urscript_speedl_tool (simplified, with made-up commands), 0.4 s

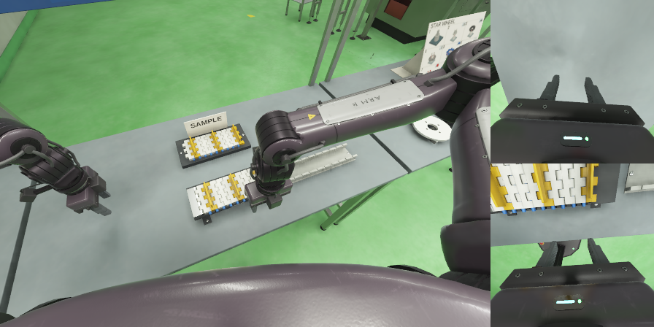R 58 534 222, 0 100 1, 93 0 37, 60. L -422 554 232, 0 100 0, -40 0 92, 50. Base. Camera 664, 0 83 56, 100 0 0

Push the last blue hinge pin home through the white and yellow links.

right: speedl(in_tool([-0.001, -0.002, -0.002, 0.00, 0.00, 0.00]), a=5)
right: rq_move(117)
left: speedl(in_tool([0.000, 0.000, 0.000, 0.00, 0.00, 0.00]), a=5)
left: rq_move(140)
set_base([0.000, 0.000, 0.000])
